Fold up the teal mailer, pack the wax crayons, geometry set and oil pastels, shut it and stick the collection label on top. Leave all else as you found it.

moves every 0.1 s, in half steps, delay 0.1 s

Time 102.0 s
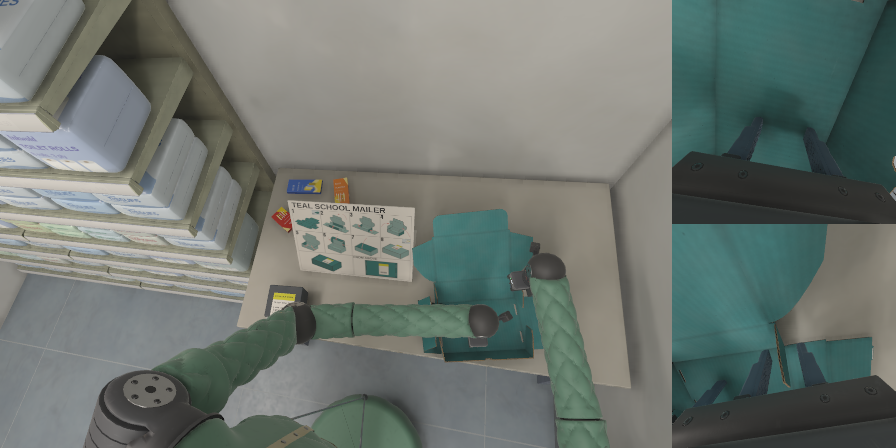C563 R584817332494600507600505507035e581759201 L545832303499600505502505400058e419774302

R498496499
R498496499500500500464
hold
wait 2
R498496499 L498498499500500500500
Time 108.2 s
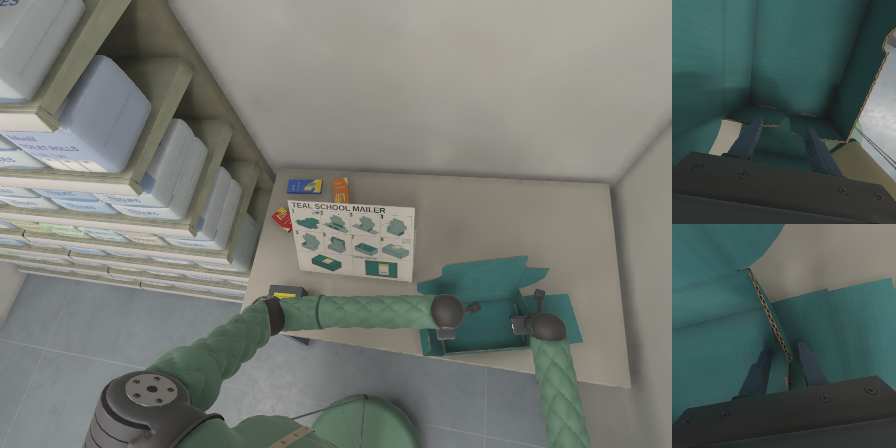C563 R584831311499595531600500505038e574766168 L523814306500600505501505400058e397773308

R494498498500498500500
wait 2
R498498499
R498500499
R498504499 L497500497500498500500
L499460498500496500500
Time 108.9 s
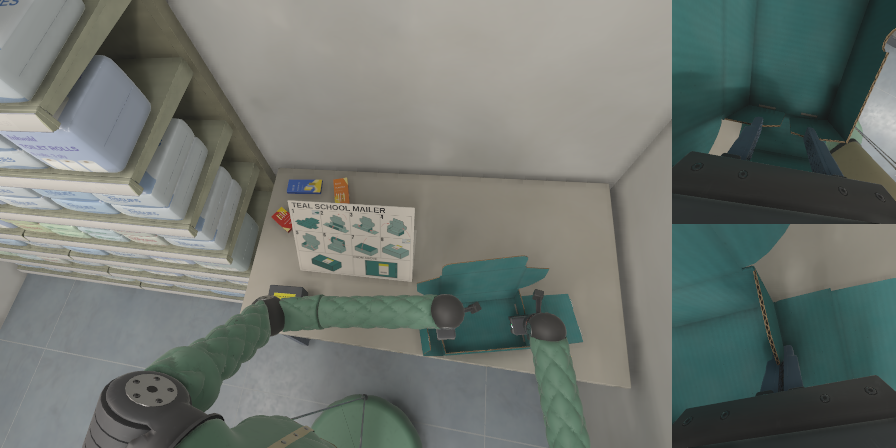C563 R584831311498595531600500506002e574766168 L523814306500600505501505400058e397773308

L499416496501490498500
L490396491501476496500e511496505
L471408484500462492500e492508485
L453440481496452484500
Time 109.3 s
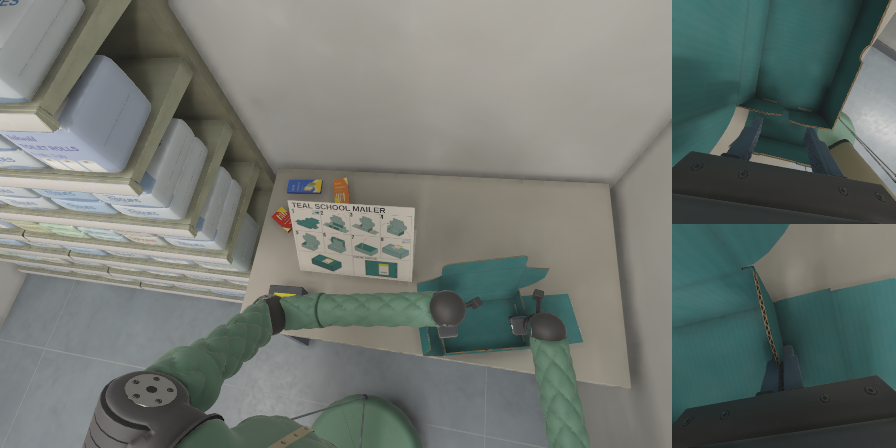C563 R584831311498595531600500506002e574766168 L522801305501600505510505401058e399773308

L439470481490446476500
L434488484488444474500
L434492484487444474500
L442494486488450474500
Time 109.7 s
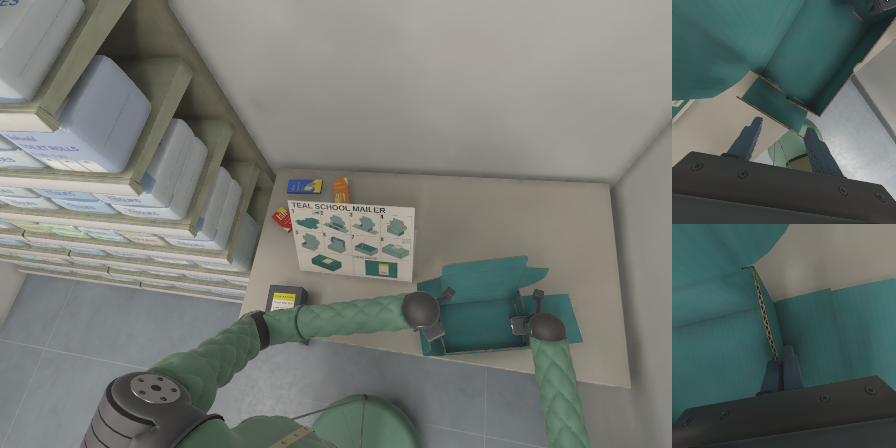C563 R584831311498595531600500506002e574766168 L512792302514599502546495411058e385779296

L451496489491458479500
L465496492494470486500
L478496496496480491500
L488498499497490495500
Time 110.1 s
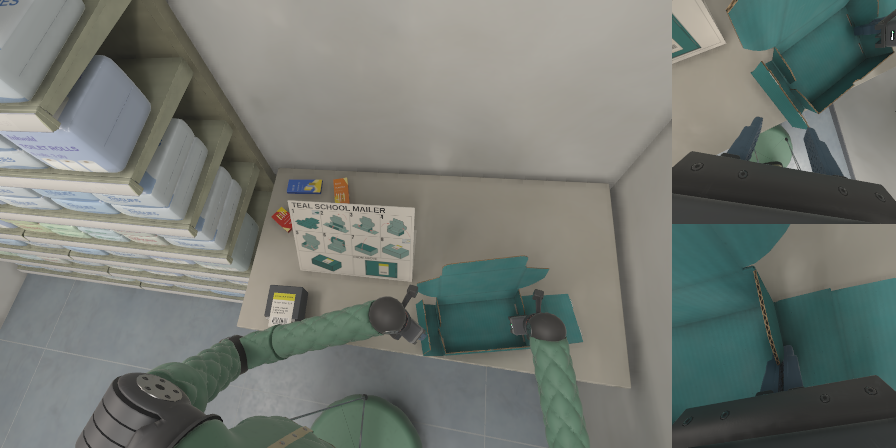C563 R584831311498595531600500506002e574766168 L502791299529596502569481430058e369783281

hold
hold
hold
L485504500488480482540
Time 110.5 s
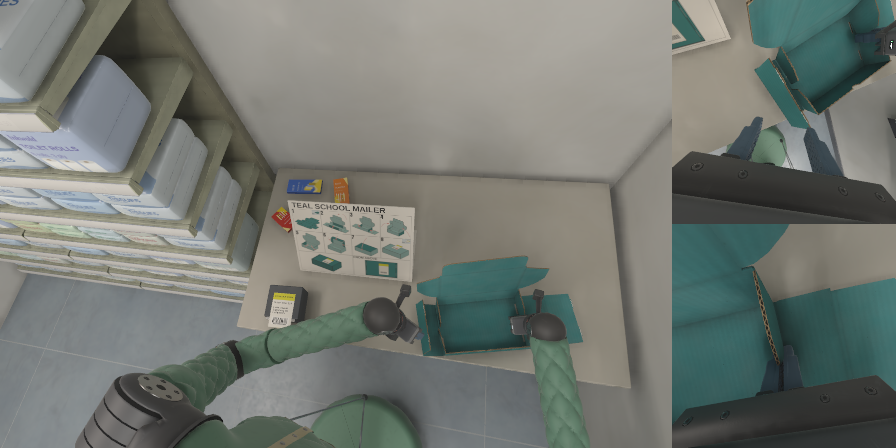C563 R584831311498595531600500506002e574766168 L500791299531595502571478433058e367783279

L475510501476458466540
L468512502470448459540
L469512506470446459535
L473516509470448457500
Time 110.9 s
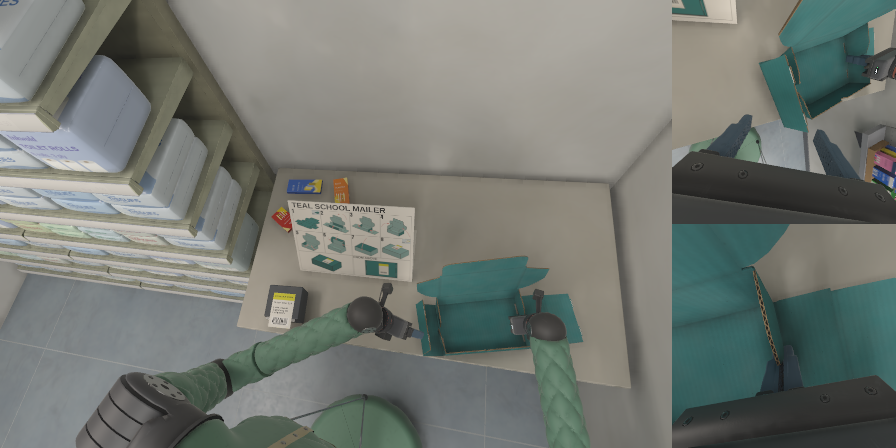C563 R584831311498595531600500506002e574766168 L497793300548588498578456456096e357785262

L479522509471450455500
L497538510474460451500
L518556509481470449500
L547562511490482460500
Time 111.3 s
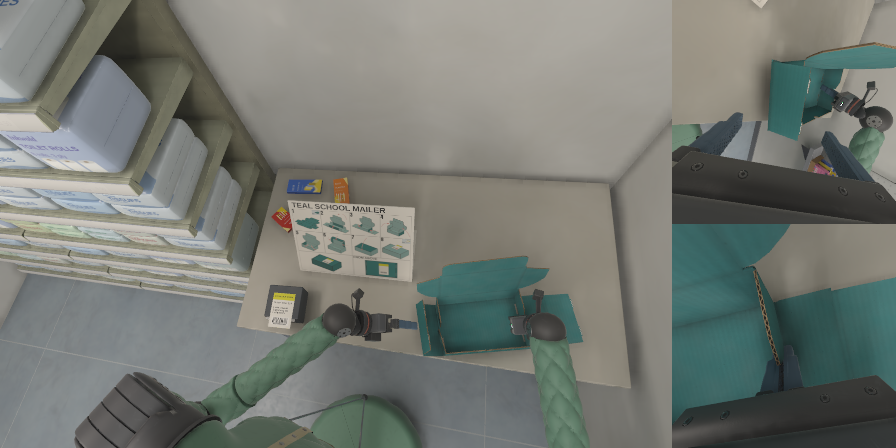C563 R584831311498595531600500506002e574766169 L494799302574567502567426495110e347783235

L570560509499492473500
L581548508502498486500
L576536504
L563522503
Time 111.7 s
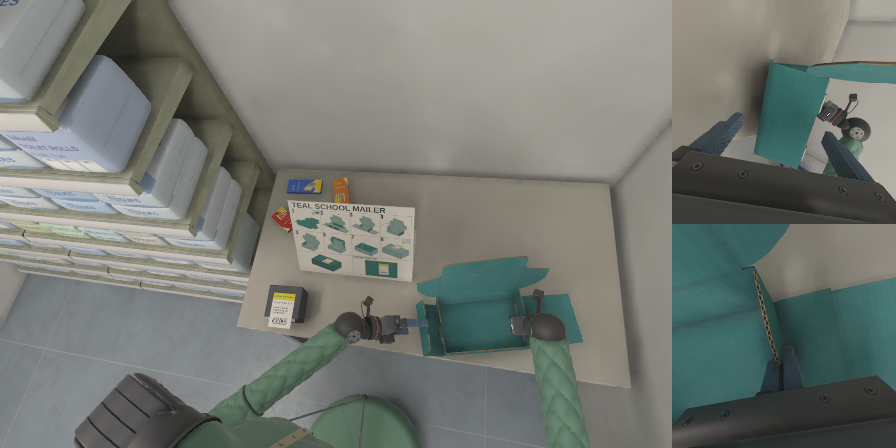C563 R584831311498595531600500506002e574766169 L507811304586550506550414503110e354785230

L551514502
L529506502
hold
hold
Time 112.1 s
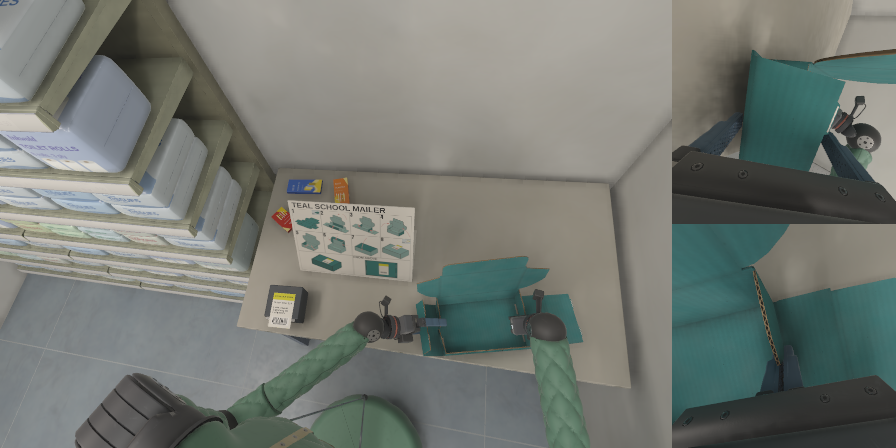C563 R584831311498595531600500506002e574766169 L518815304586550506550413503110e365788232

hold
hold
hold
L502498499501500498460
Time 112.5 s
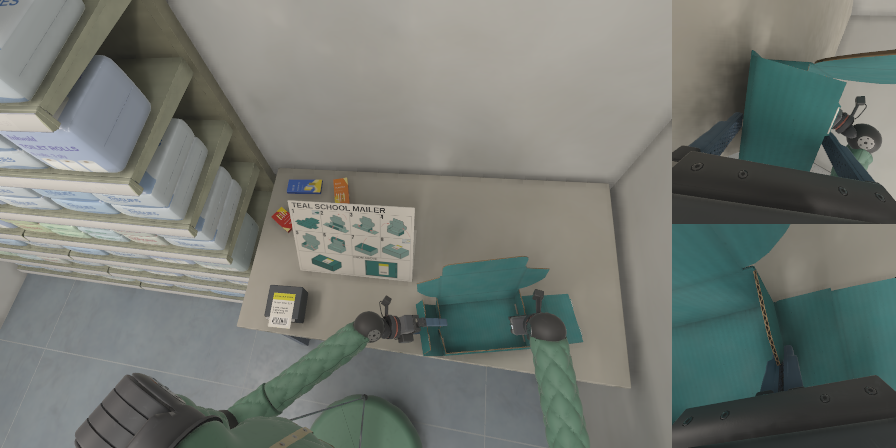C563 R584831311498595531600500506002e574766169 L518815304586550506550413503110e365788232

L505498497499500498460
L502498499498500499460
L500498500499500502460
L510494501500500508460
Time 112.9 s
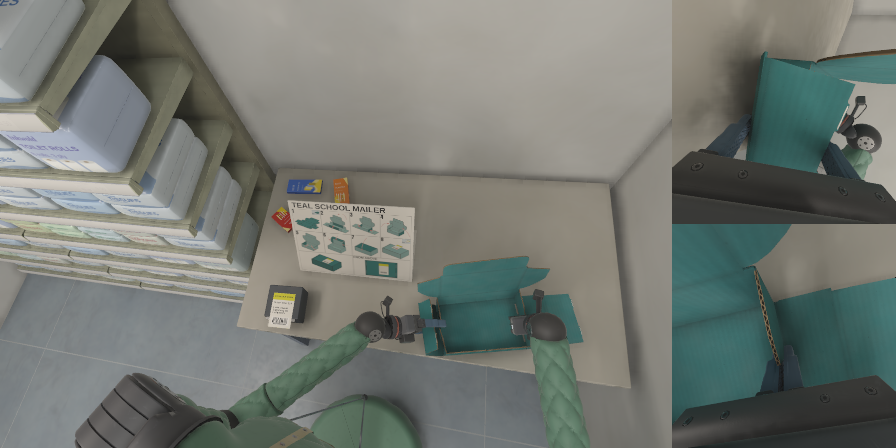C563 R584831311497595531600501506003e574766169 L518816304586550506550414504083e365788232

L527488501500500516500
L531488500498500529500
L527490499497500532500
L519492499499500520500
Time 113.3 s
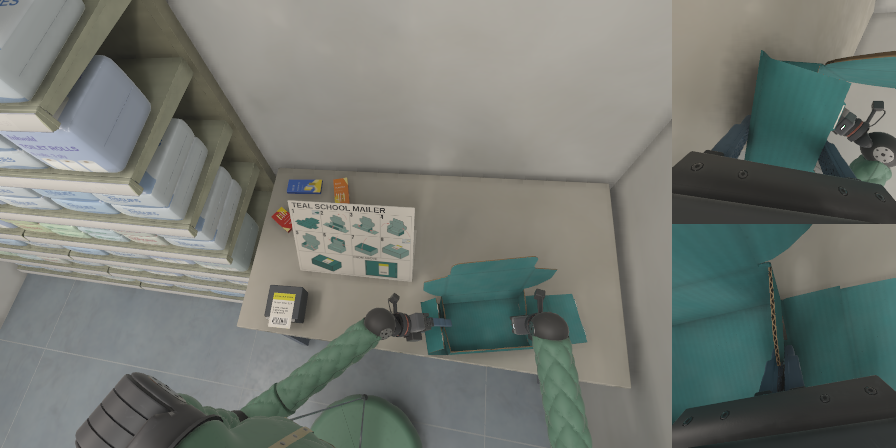C563 R584831310496595530600502507004e574766169 L522815305576565505565424504080e374790232

hold
hold
L501492498
L501492498500500494531
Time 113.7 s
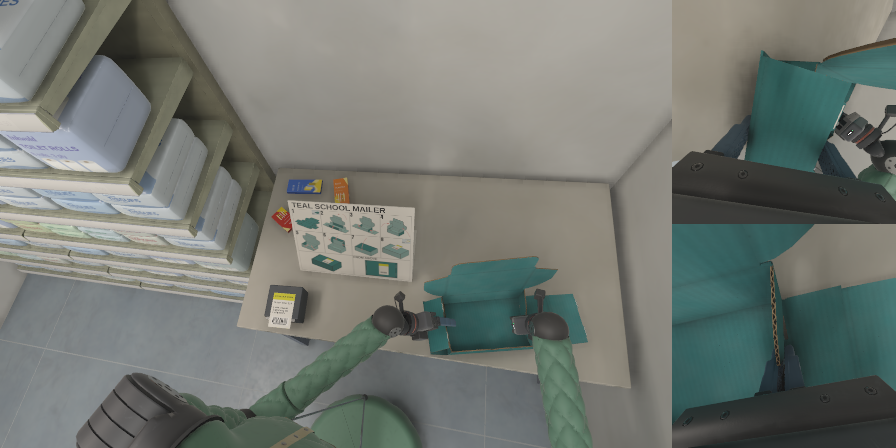C563 R584831310496595530600502507004e574766169 L524815305571570505570429505080e380790233

R496504501 L501492498501500488500
R496506501 L497492497501502482500
L492496498500502484500
L492496498500500485500
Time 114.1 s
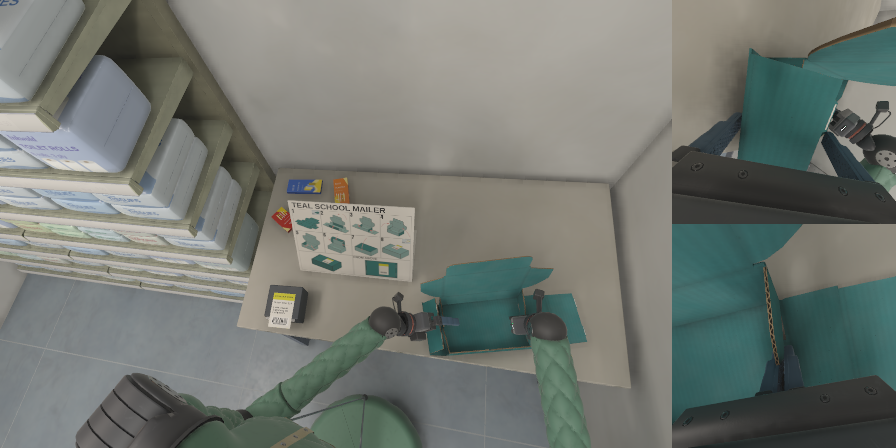C563 R584831311498595531600500506003e574766169 L523814304576565505565424504110e378790232

L494492498500500484500
L494490498502500478500
L498486499502500471500
L502484499503500468500
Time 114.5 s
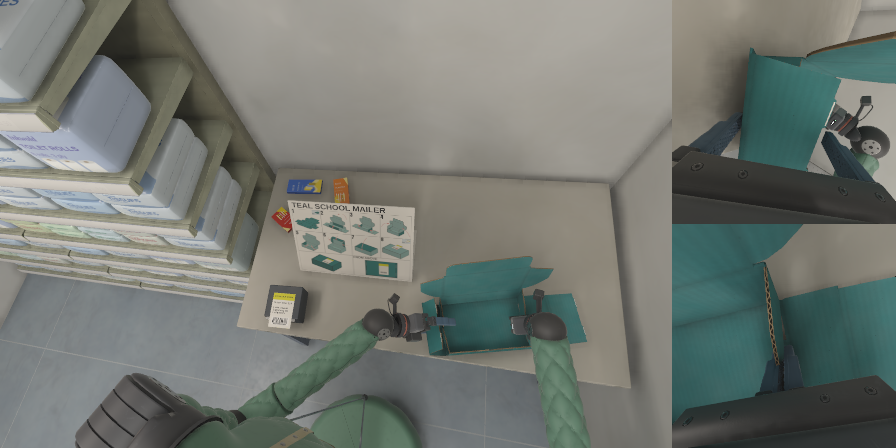C563 R584831311498595531600500506003e574766169 L523813304584554505554416503110e372789232

L508484500502500469500
L510488501501500473500
L510492501499500479500e491500526
L508496502500500484500e494500523
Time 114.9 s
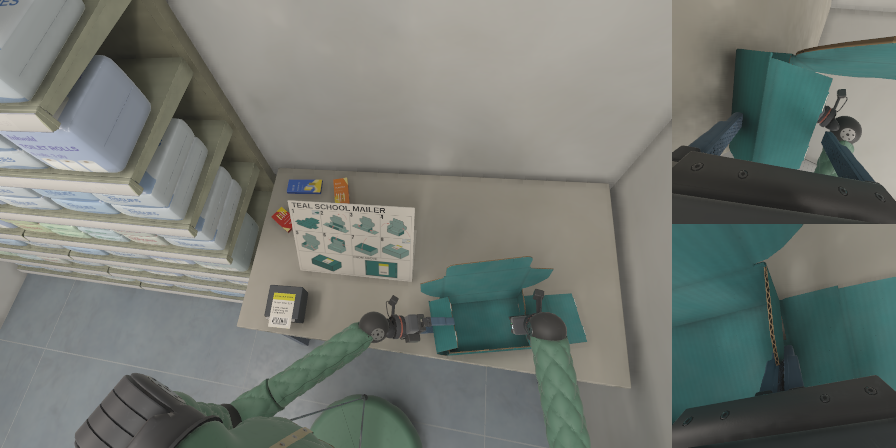C563 R584831311498595531600500506003e574766169 L525810304593536506536407502110e366788236

hold
hold
hold
hold
L499496498501500498460
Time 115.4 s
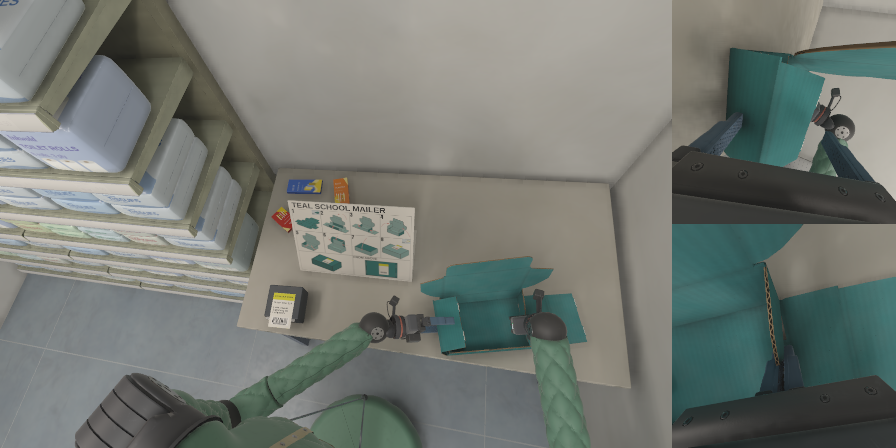C563 R584831311498595531600500506003e574766169 L526811305595531506531405502110e364788238

L499496498501500498460
L498498499501500498460
L498498499500500500464
hold
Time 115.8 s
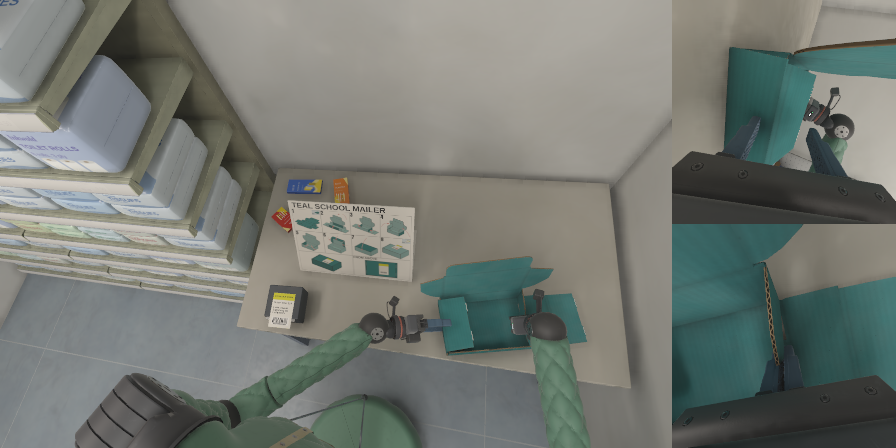C563 R584831311498595531600500506003e574766169 L526810304595530506530405502065e364788238

hold
hold
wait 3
L501500498500500508500
L504504499499502527500
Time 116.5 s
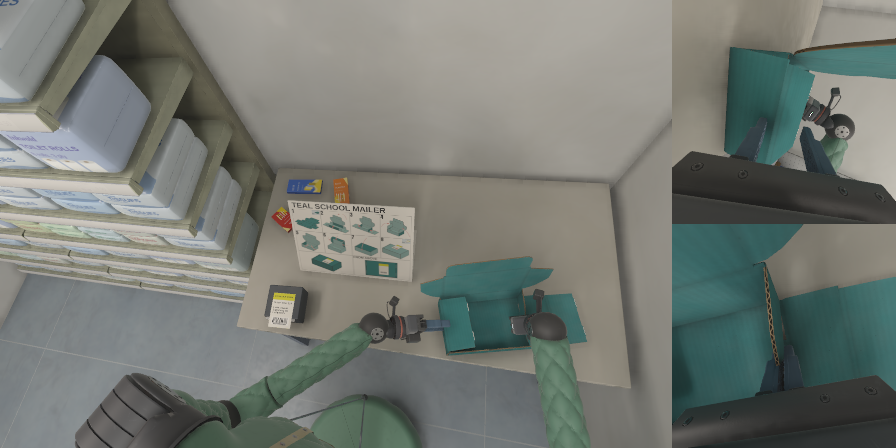C563 R584831311498595531600500506003e574766169 L526811304595531506531405502047e364788238

L509510498498502545500
L508514500497500555500
L508516502496498561500
L508516502496498567500
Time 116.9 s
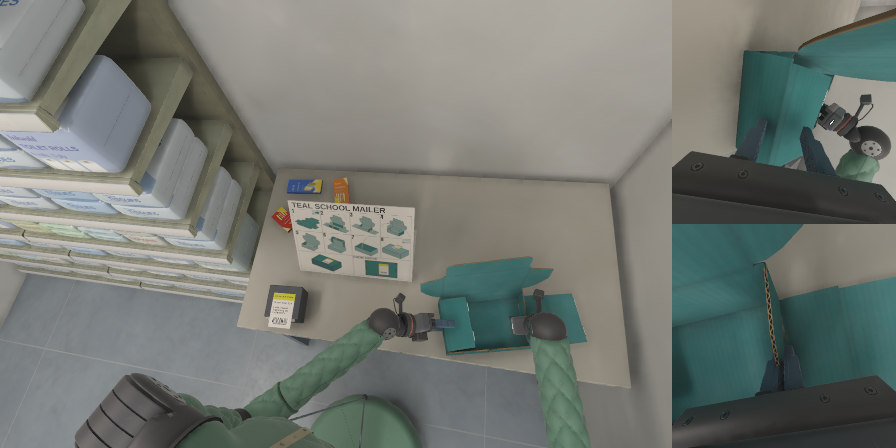C563 R584831311498595531600500506003e574766169 L527813304580560504560420503047e376790233

L508516502501498573500
L507522504507494572500
L504528507520490570500
L504534509533488563500
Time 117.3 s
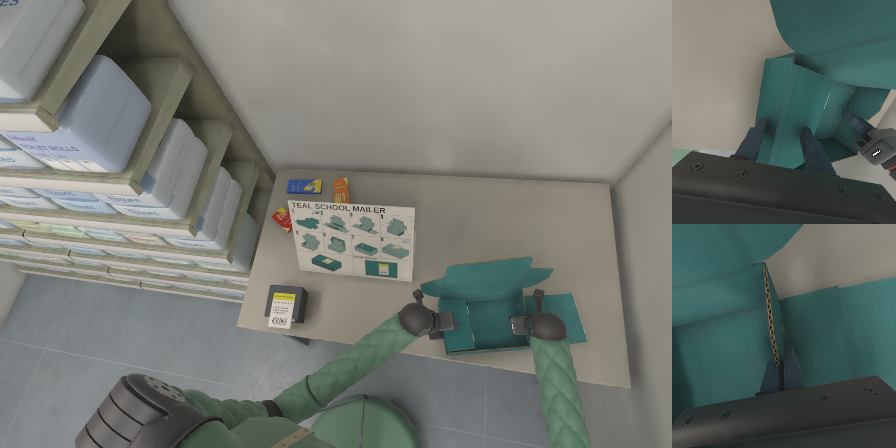C563 R584831311498595531600500506003e574766169 L529817305546588506588453504047e396791238

L501542511545488556500
L501546513553490550500e548494536
L499538510546494537500e535496532
L498518506526496519500e521496520
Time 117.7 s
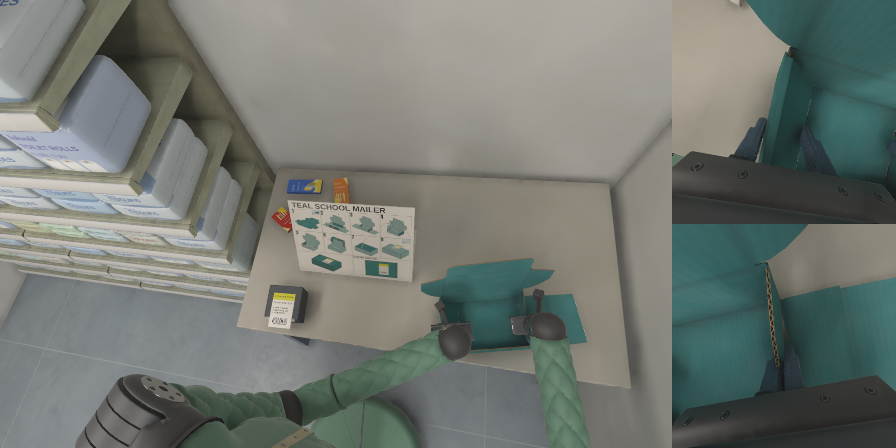C563 R584831310498595530600500506004e574766169 L530826307502592540600495505048e408790245

L498506501
L498502501
hold
hold
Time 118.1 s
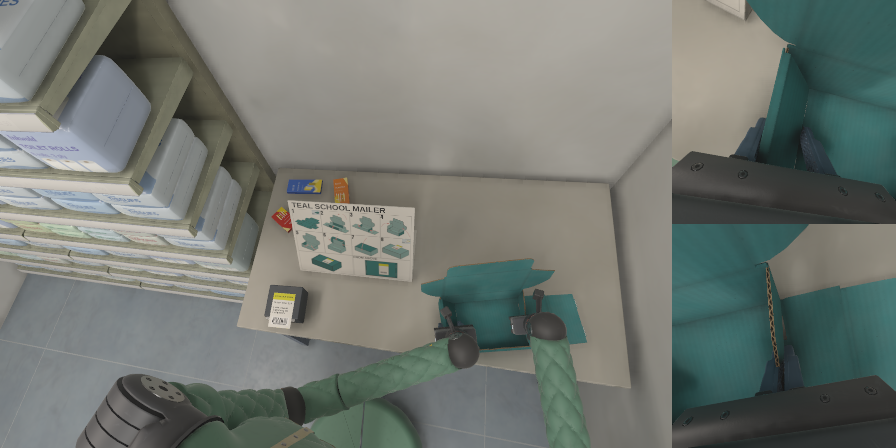C563 R584831310498595530600500506004e574766169 L530827307497589546600500506048e410790247

R496500501502500501540 L481502501498502499490
R496498501502500501540 L466504501498502499490
R496496501502500499540 L470500502500502500460
R494488498502500499540 L485496500500500500462
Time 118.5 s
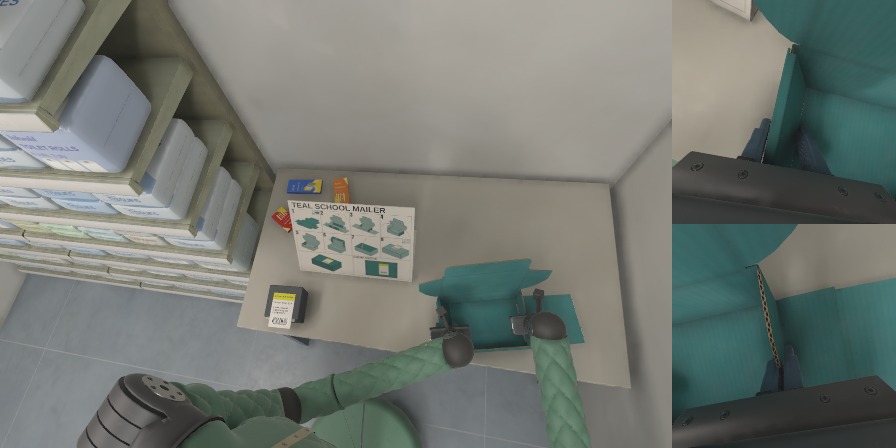C563 R584831310498595530600500506003e574766169 L527828308498589545600500505038e407790247

R497458487502500501540e504496486
R499432479502500501540 L498496499
R499450481502500501523
R500480494
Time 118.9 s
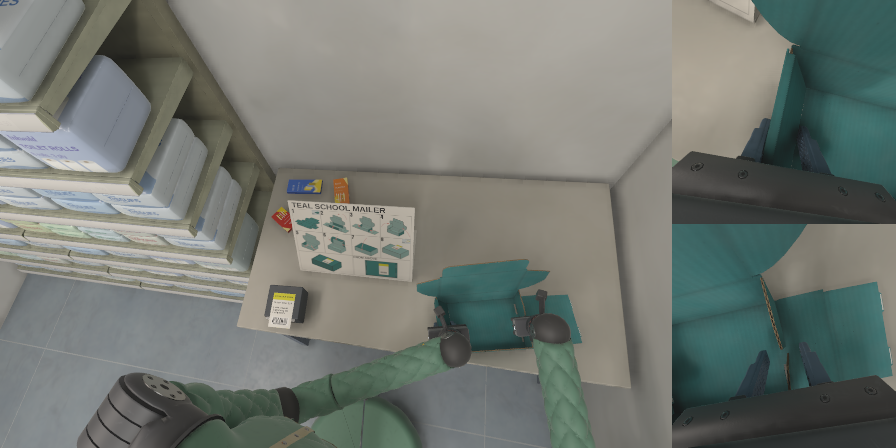C563 R584822308499595531600499506043e575765166 L525828308498589545600500505039e406790246

hold
hold
R496498499
hold
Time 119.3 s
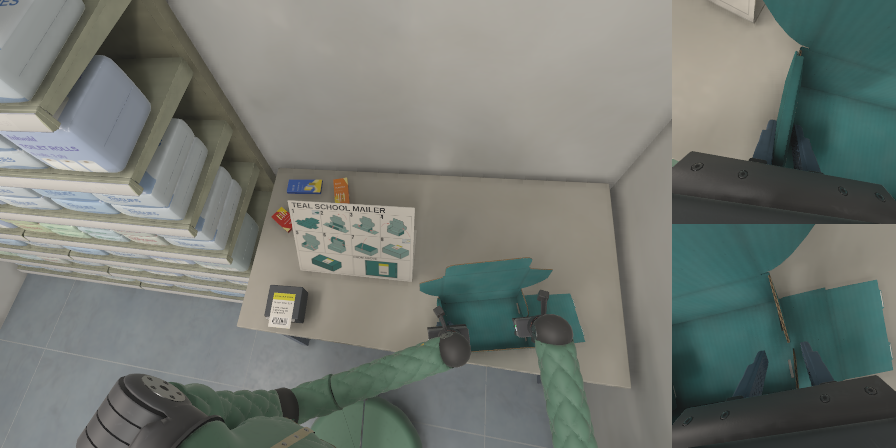C563 R584822308498595531600500506046e576764165 L525827308499589545600499505022e405790246

L496498499501500502500
hold
hold
hold
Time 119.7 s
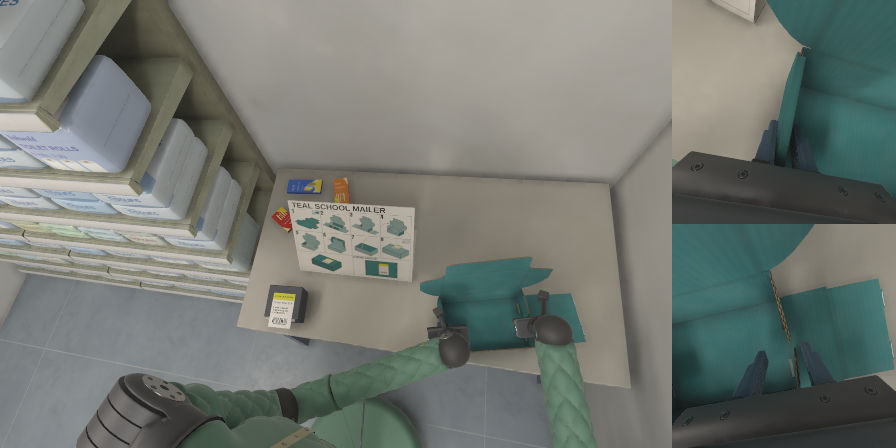C563 R584822307498595531600500506046e576764165 L525827308499589546600498505018e405790246

hold
hold
hold
hold
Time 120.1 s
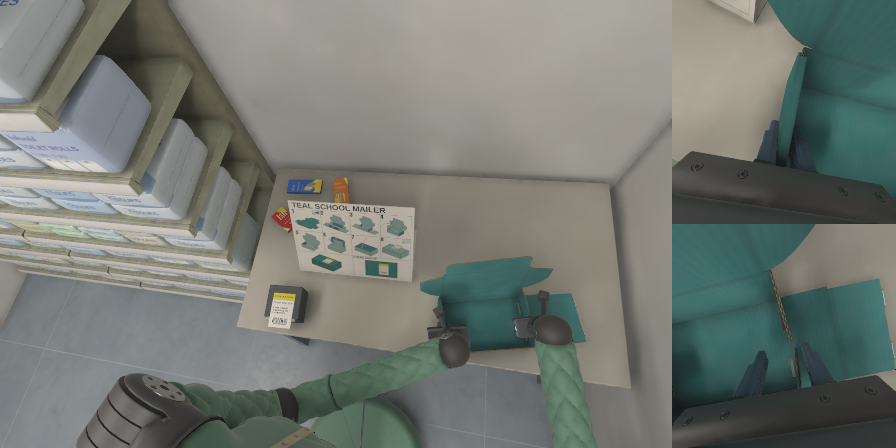C563 R584822307498595531600500506046e576764165 L525827308499589546600498505016e405790246

hold
hold
hold
hold
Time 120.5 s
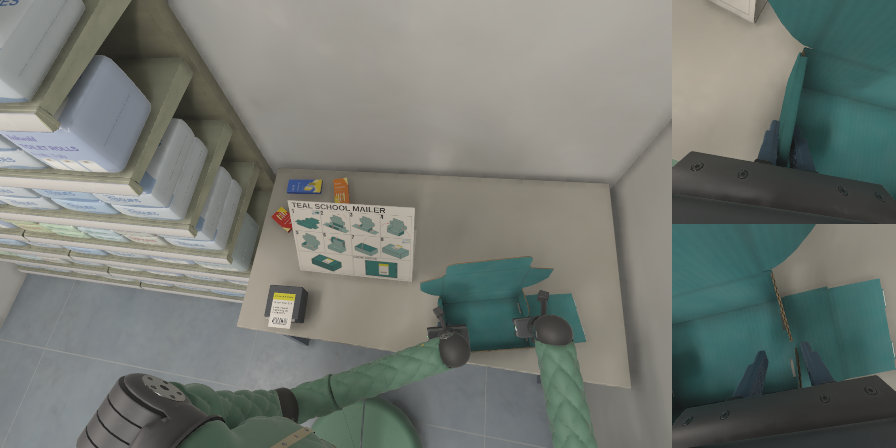C563 R584822307498595531600500506046e576764165 L525827308499589546600498505015e405790246

hold
hold
hold
hold
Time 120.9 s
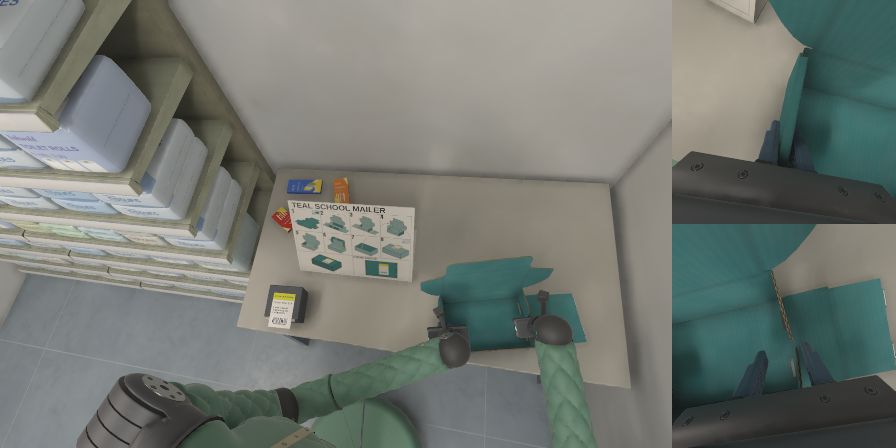C563 R584822307498595531600500506046e576764165 L525827308499589546600499505013e405790246

L498498499
hold
hold
hold
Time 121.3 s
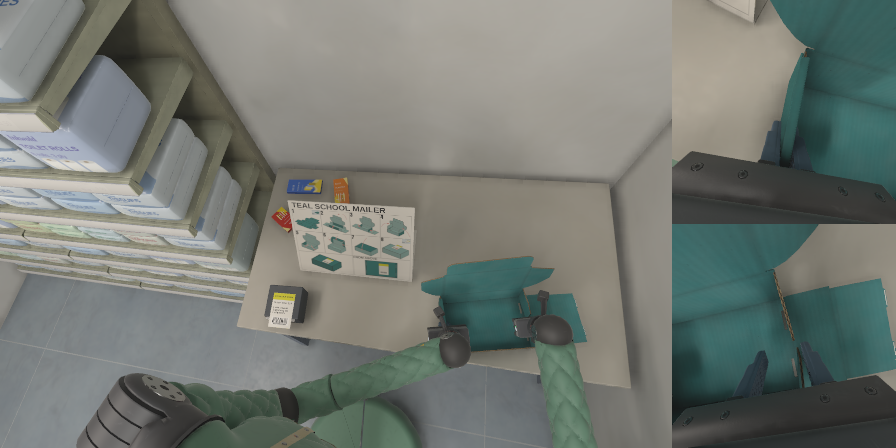C563 R584822307498595531600500506046e576764165 L525827308499589546600499505010e405790246

L498494499
L498492499
L498490499
L496490499
hold
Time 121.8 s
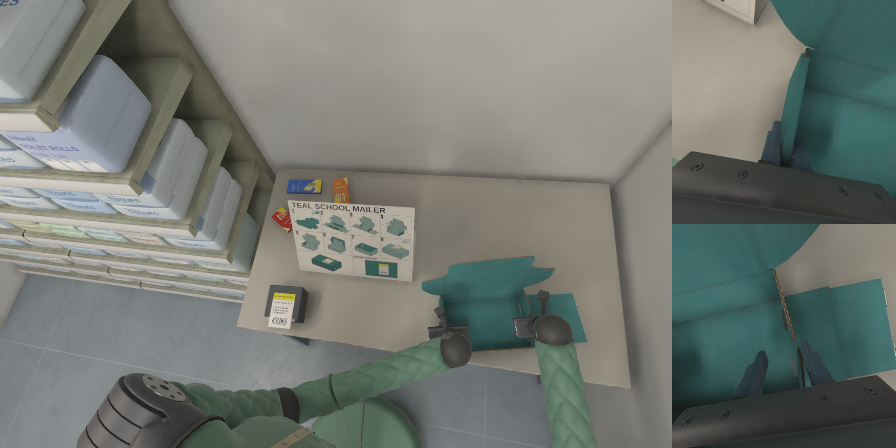C563 R584822307498595531600500506046e576764165 L525827308498589546600500505010e406790246

hold
hold
hold
R500450485 L498510499501500498507
R510406472499500502500 L500524500502500499500
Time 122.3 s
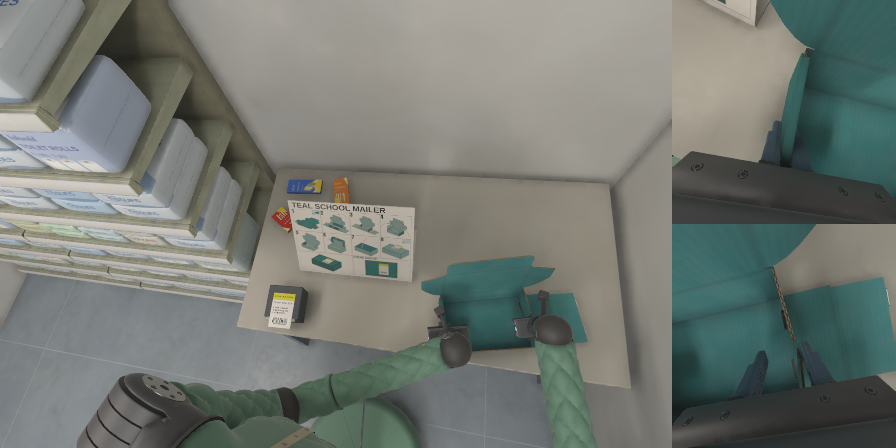C563 R584821307498595531600500506046e576764165 L525826308498589546600500505009e406790246

R546408475501498513500 L498524501506500500500
R576438488502498523500 L497524503509500498500
R561470498501500519500 L498522506509500498500
R525488501 L496526505510500501507
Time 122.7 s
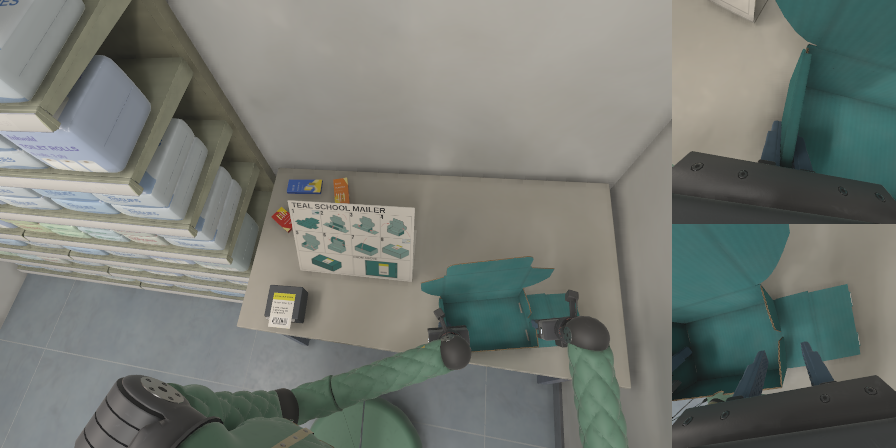C563 R594805303488594532599510506046e584757161 L525829308498588548600499505010e405790246

hold
hold
L495514503504500499500
L496506501498502499500
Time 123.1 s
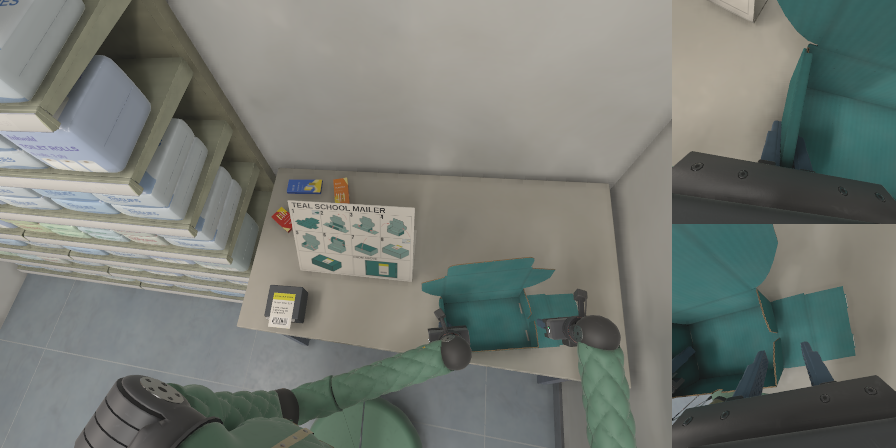C563 R595805303487594532599512506046e585756161 L525830308498587548600499505010e406790246

L496500499496502499500
L496496499496500499500
L496494499
Le508498510
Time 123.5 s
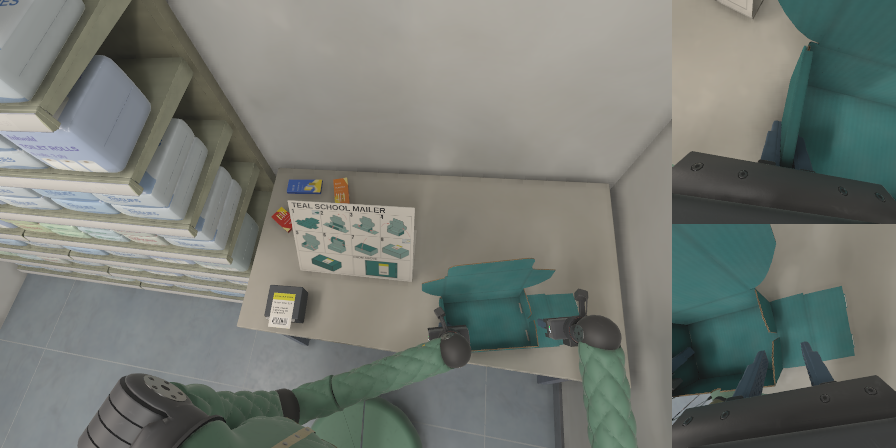C563 R596805303487594532599512506046e585756161 L525830308498589545600499505010e406791246

hold
hold
R549500503484498504500 L498496499501500498490
R595502507471496507500 L496496499
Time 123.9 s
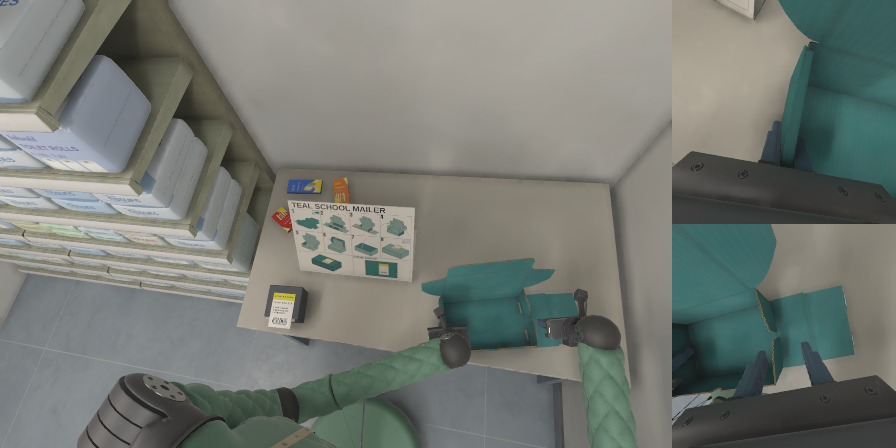C563 R596805303486594531599512506046e585756161 L525829308498589546600500505010e405790246

R597500524469494506500 L486498506500498500500
R562506540477492502500 L472500513500496500500
R536506558482492499500 L454498518501494498500
R525506567482490499500 L445496520501492498500
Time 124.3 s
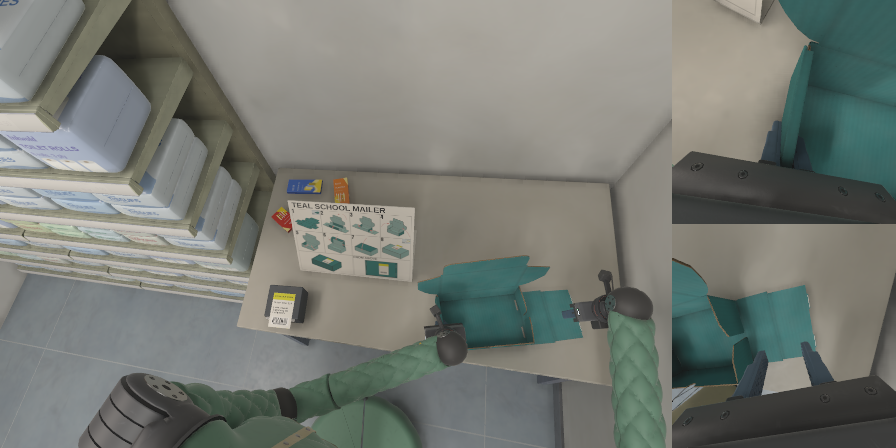C563 R614807310482598511598517508046e592751178 L522830310497589545600499507009e403791246

R528506566484492498500 L452496518500492500500
R534506557486494496500 L463496515e487500509
R526504534490496497500 L479498507e494500513
hold
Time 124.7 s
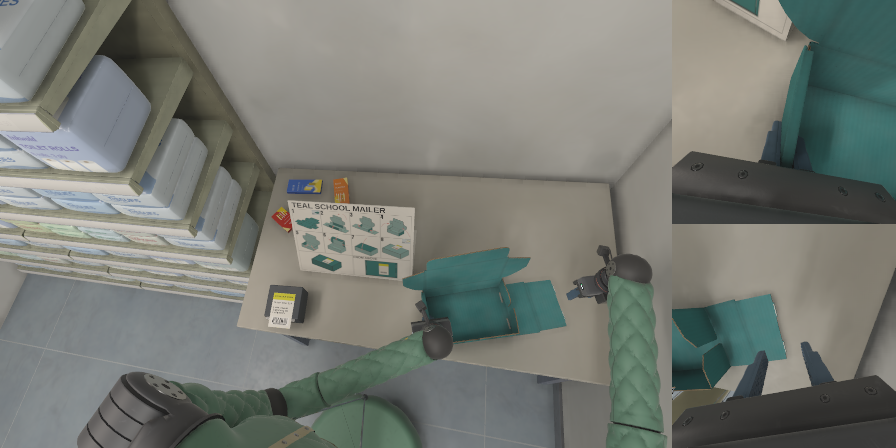C563 R621809323482598499598518512046e593748200 L512829313495589545599500511009e397791246

L499496498
hold
hold
L498498499501498498500
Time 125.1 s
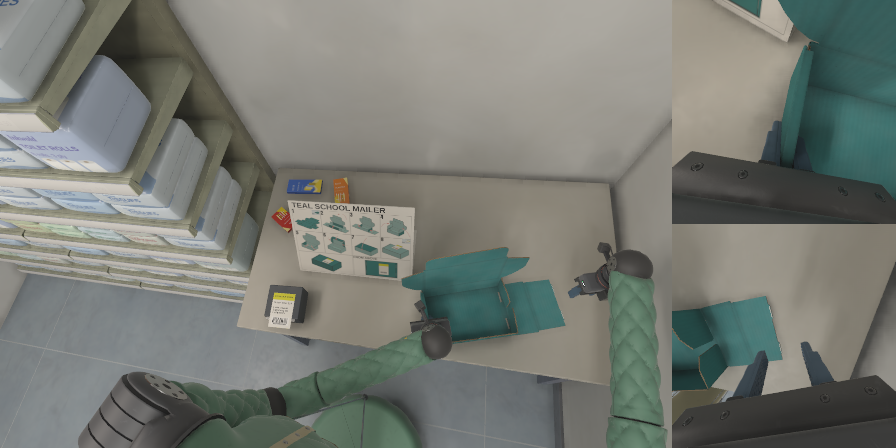C563 R622809323483598498598517512046e593747203 L512829313495589545599500511009e396791246

L498498501502498492500
L496496499503500482500
L494496498504500472500
L492498498505500468500
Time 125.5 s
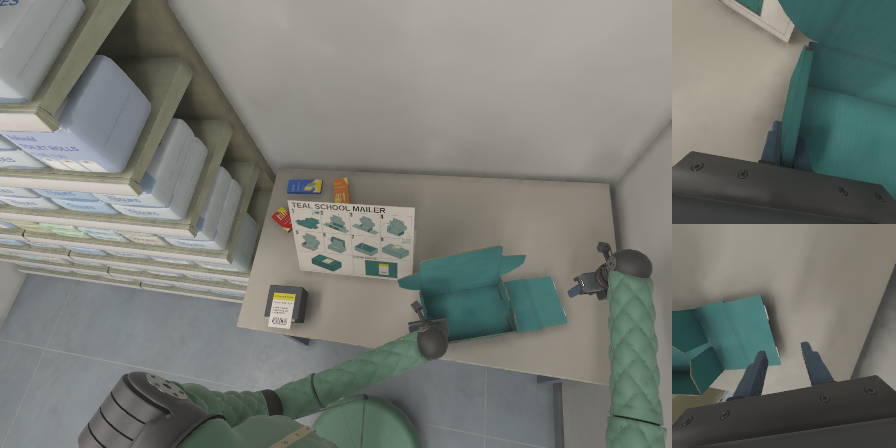C563 R621809323483598498598517512046e593747203 L512829313502589546599492512009e394791245

L492496500505500468500
L494496498504502472500
R484500498499500504500 L496498499503502480500
R455506496498500514500 L496500499501500490500
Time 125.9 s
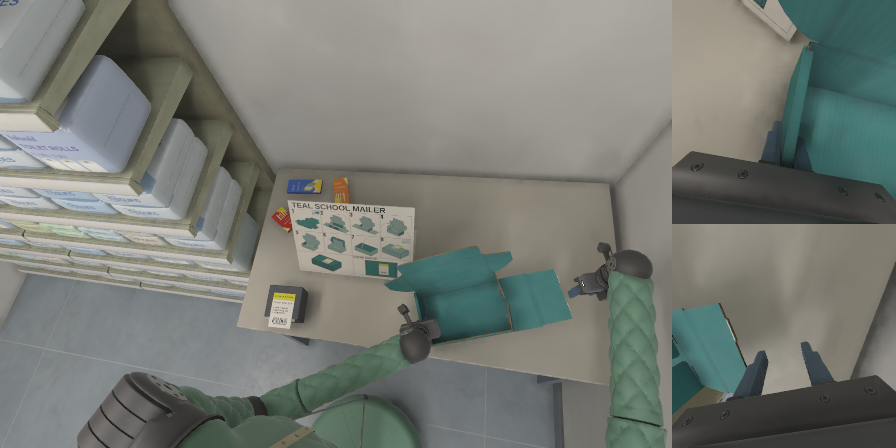C563 R621809323483598498598517512046e593747203 L511829313520585548595471511009e383791241

R444498493499500520500 L500498500500500500500
R456476494499500520500 L500496500499500510500
R464468494498500522500 L500496500499500518500e539502523
R458480495496500528500 L504496501498500524500
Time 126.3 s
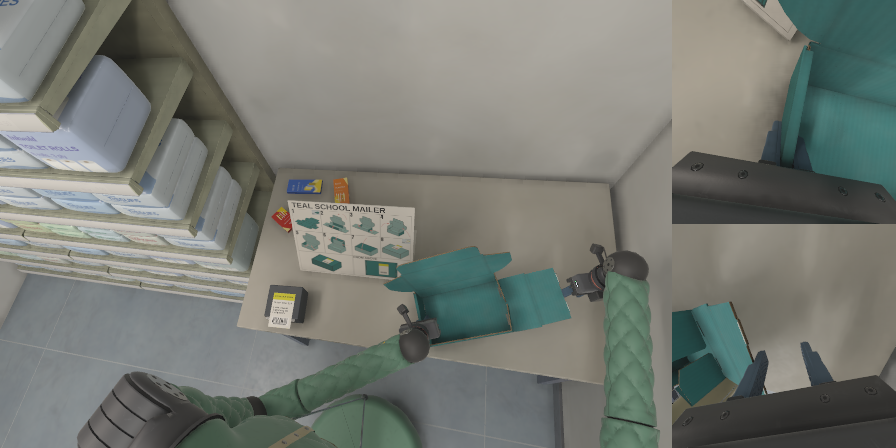C563 R612807322470595497595531511046e591749203 L511829313518586548596474511009e383791240

R446490492494500536500 L504496501497500526500
R434492492495500542500 L502496499498500524500
R418504490496500546500e482512522 L501498498498500522500
R404522488495500550500e489506518 L500496500497500518500
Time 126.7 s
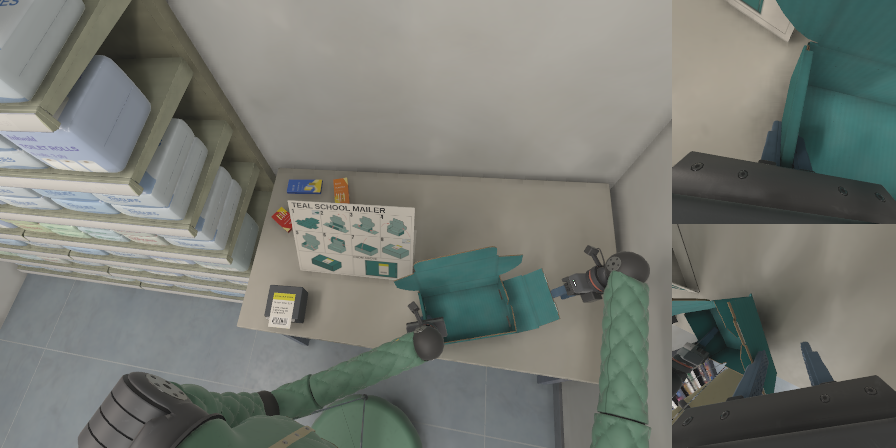C563 R601806321445583494583555510046e588752205 L512829313502589546599491511009e391791244

R400528487493500548500e485510517 L500496500499500512500
R400520487495500540500e476518510
R409512490e488510497
R428512491501500498500e500502484
